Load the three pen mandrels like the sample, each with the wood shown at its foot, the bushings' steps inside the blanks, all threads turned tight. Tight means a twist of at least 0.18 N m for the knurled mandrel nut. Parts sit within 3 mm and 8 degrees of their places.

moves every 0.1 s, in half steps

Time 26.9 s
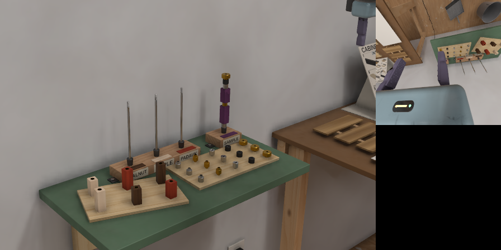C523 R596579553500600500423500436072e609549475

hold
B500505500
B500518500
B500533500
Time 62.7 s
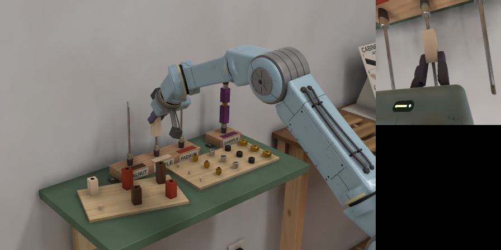C523 R476648604458575551423500436020e544586515

R501544499
R501532499
R500522500
R500508500
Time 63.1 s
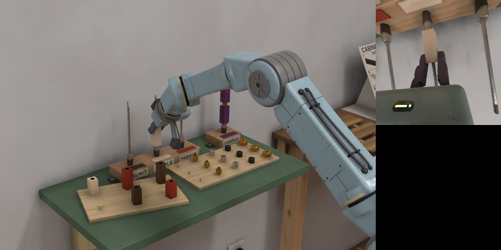C523 R476654604458575552423500436020e543588516

hold
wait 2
R499502501500500500510
R500502500
R500500497
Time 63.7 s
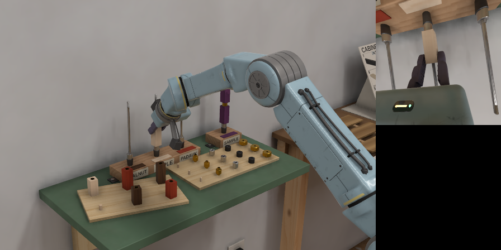C523 R476654604458575552423501436030e543588516

R503494489
R516490472
R528490456500502500503
R525496435500514500500
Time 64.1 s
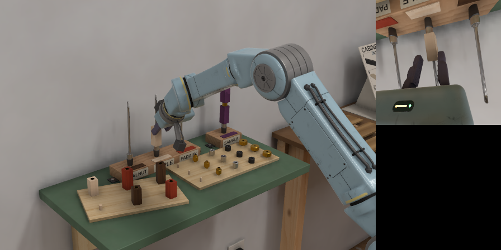C523 R479653598458574552422500437033e546582512

R513508421499524499500
R500514416499530499500
R495516426500534500500
R492514440501530499500
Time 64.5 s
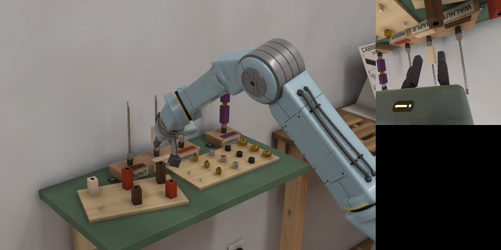C523 R480655581470575559411500454033e535578491

R492512456501522499500
R496506477500512500500
hold
R500500500
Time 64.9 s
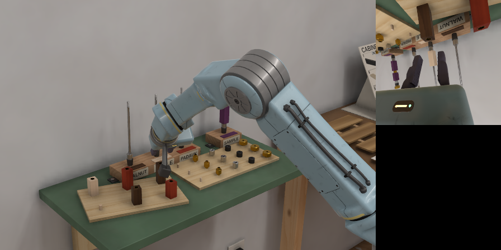C523 R479657575476575562407500464033e528579482

hold
R500504500
R500520500
R500540500
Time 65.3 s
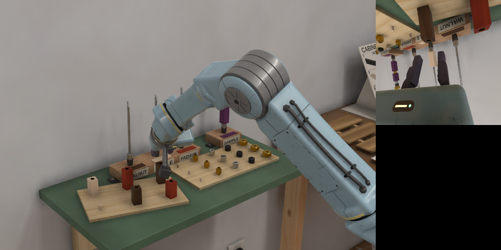C523 R479658575476575562407500464033e528580482

R500548500
R501544501
R504528502
R504512502
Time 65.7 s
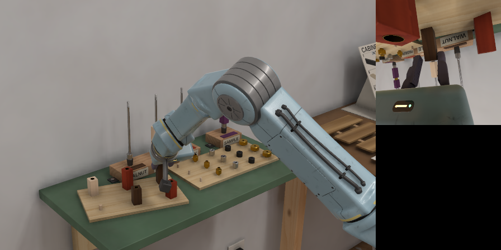C523 R480667575476575562407500464033e525584484

R503502500
hold
hold
R500500500500500500478
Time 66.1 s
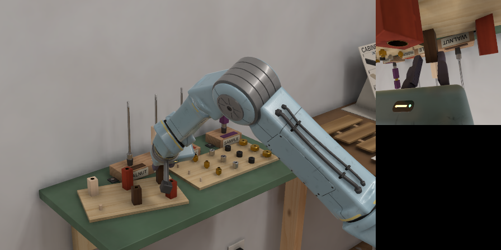C523 R480668575476575562407500464033e525584485

hold
hold
hold
hold
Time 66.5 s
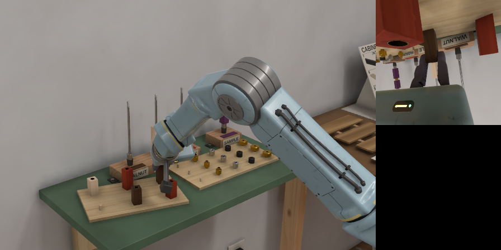C523 R480668575476575562407500464020e525584485

hold
R500494500
R500480500
R499458501
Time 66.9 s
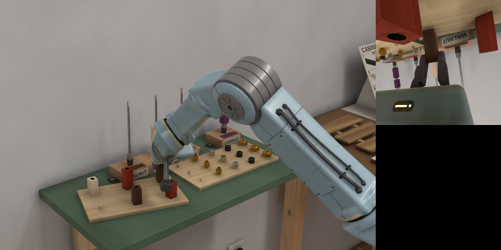C523 R480666575476575562407500464020e526583484

R496434501499498499500
R490416504499494499500
R481404509500488500500
R471400513500482500500
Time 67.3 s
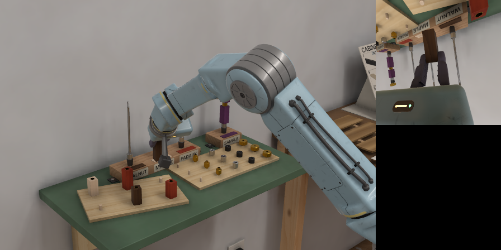C523 R478649576474575561409501459020e532577483

R465400515500478500500
R465400515500478500500
R465400515500478500500
R462408518499480501500
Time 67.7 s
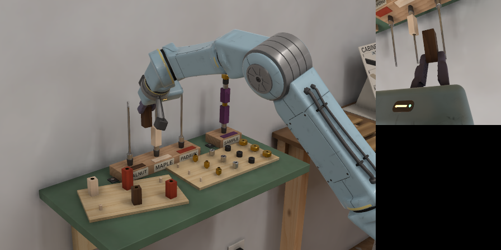C523 R470627579465575555416501445020e539573489

R456420529500482503500
R451440539501484501500
R457474542
R467496535
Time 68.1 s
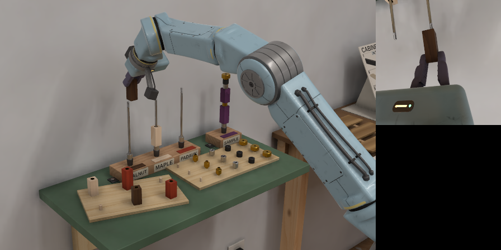C523 R461614587459575551423501437020e536581500

R484502518
R496500504500498500500
hold
R500502500500500500500
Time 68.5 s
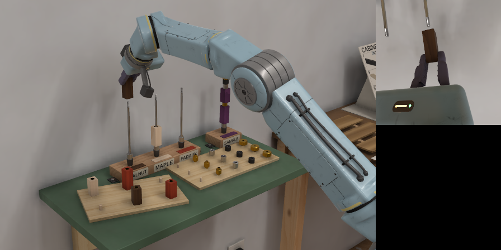C523 R459614589458575551423501436020e535585503

hold
hold
R500504500
R500510500
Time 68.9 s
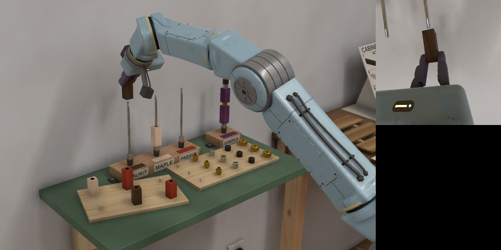C523 R459615589458575551423501436020e535585503

R499512499
R499512499
R500514500
R500516500
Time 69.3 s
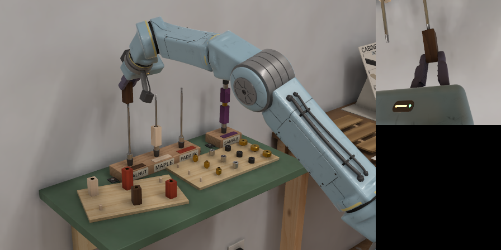C523 R459617589458575551423501436020e534584502

R501526499
R501538499
R500550500
R499564501
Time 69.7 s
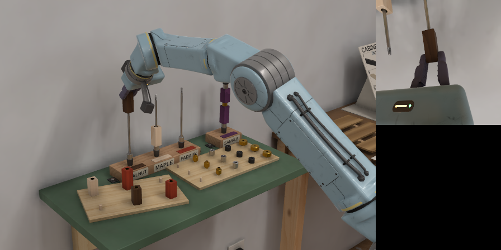C523 R459625589458575551423501436020e534584502

R500572500
R500578500
R500578500
R500578500
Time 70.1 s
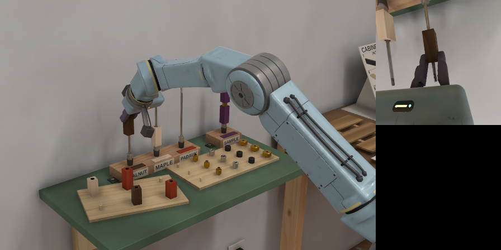C523 R459642589458575551423501436020e532587503

R500566500
R500546500
R501532499
R501522499
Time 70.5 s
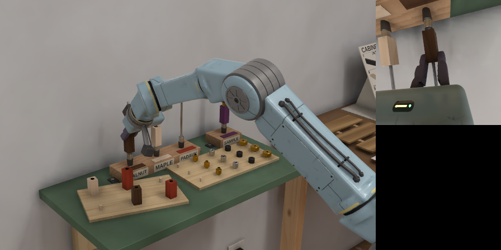C523 R459653589458575551423501436020e531590504

hold
hold
R500502500500500500500
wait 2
R500502500500500500510
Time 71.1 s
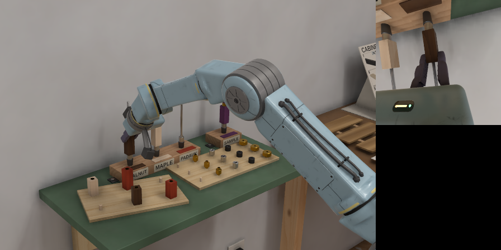C523 R459654589458575551423501436020e531590504

hold
R500500497
R502494490
R511490479
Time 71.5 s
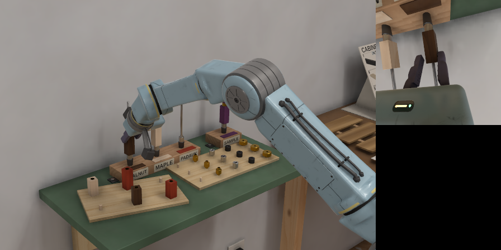C523 R459654588458575551423501436030e531589503

R520492468500500500503
R521498452
R516502437500498500500
R496512430
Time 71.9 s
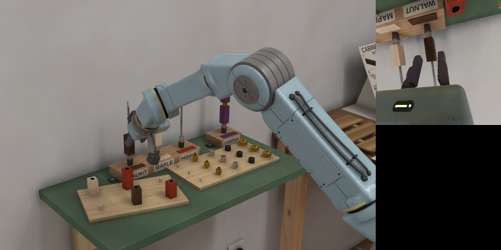C523 R463653578457575551424501435033e534581496

R482520435499496499500
R477520451
R485512465500498500500
R492506483
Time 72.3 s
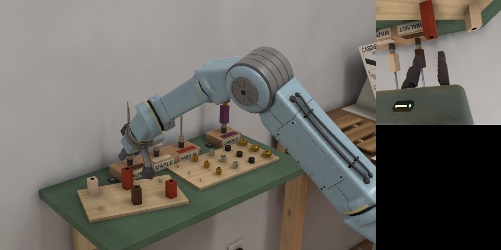C523 R459657567457575550425501434033e531580489

hold
hold
hold
R500522500
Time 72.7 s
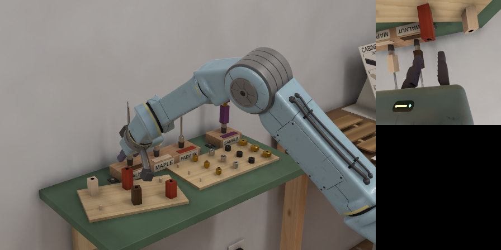C523 R459657566456575550425501434033e531580489

R500542500
R500548500
R501540501
R501526501
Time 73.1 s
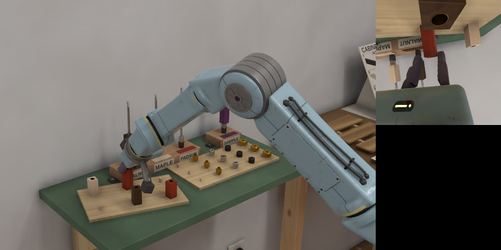C523 R459666566456575550425501434033e528584491

R504512502
hold
R501500501
hold
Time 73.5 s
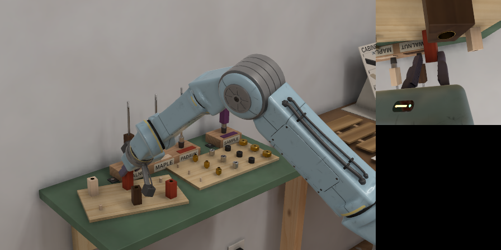C523 R459668566456575550425500434033e528584492

R500500500500500500478
hold
hold
hold
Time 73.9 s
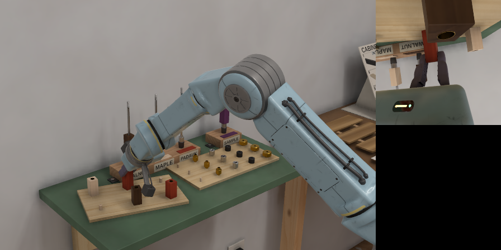C523 R459668566456575550425500434021e528584492

hold
hold
R500494500
R500480500
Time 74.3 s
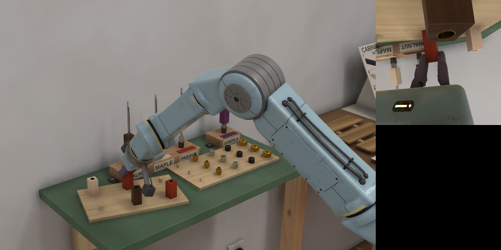C523 R459667567456575550425500434020e528584492

R503460503
R505438506
R517426519
R534428537
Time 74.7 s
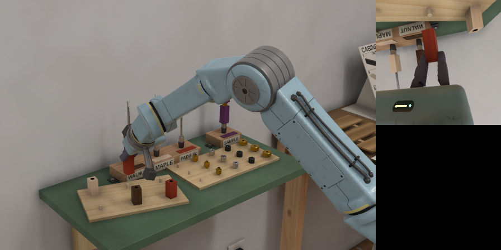C523 R461655568456575550425501434020e533579491

R547438552
R552440558500502500500
R554442557
R552442558
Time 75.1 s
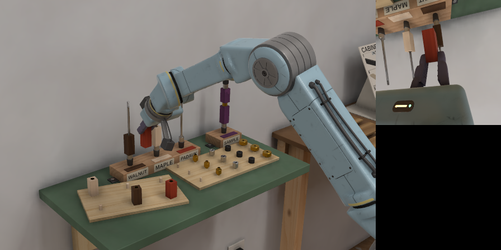C523 R472642580457575551424501435020e543574496

R552446558
R554444559
R555444558500502500500
R552444558
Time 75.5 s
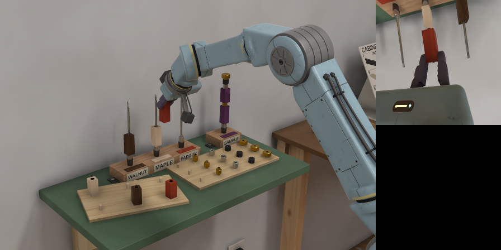C523 R484629593457575551424501435020e552572503

R551444556
R552444558500502500500
R544450563
R526458574
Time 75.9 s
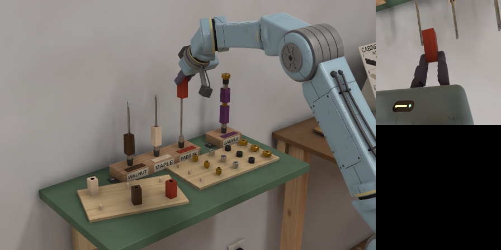C523 R495617606458575551423501436020e558573510

R505474571
R486492553
R481502530
R488502514
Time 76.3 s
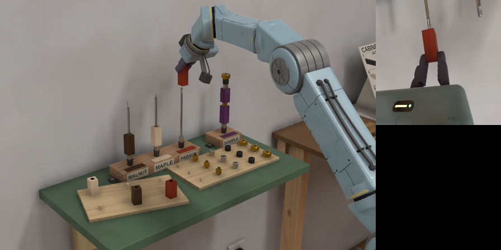C523 R494614617458575551423501436020e555583520

hold
hold
hold
R500506500
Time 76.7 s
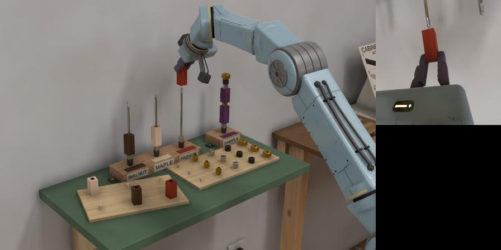C523 R494614618458575551423501436020e554584521

R499510499501500501500
R499512499
R500510500
R500512500
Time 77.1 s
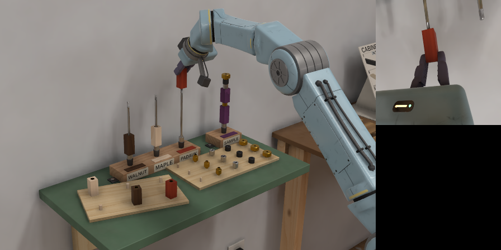C523 R494616618458574552423501436020e555583520

R500518500
R500526500
R500536500
R500552500
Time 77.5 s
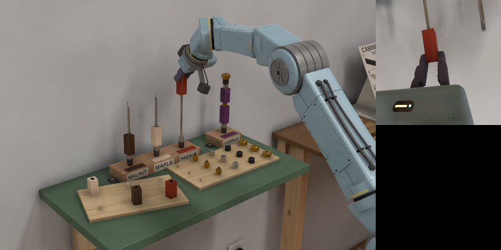C523 R494622618458574552423501436020e555583520

R500562500
R500572500
R500578500
R501580501
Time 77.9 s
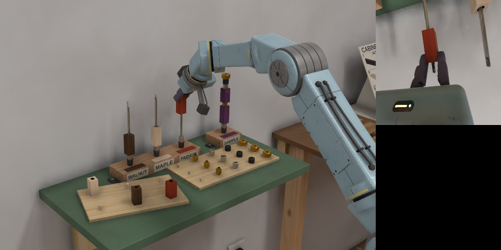C523 R493638618458574552423501436020e555585522

R503576500
R501562499
R499546499
R499532499
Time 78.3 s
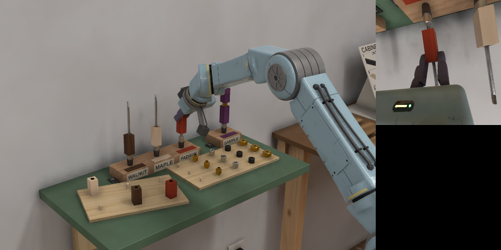C523 R494651618458574552423501436020e554588525

R500520500
R500510500
hold
hold
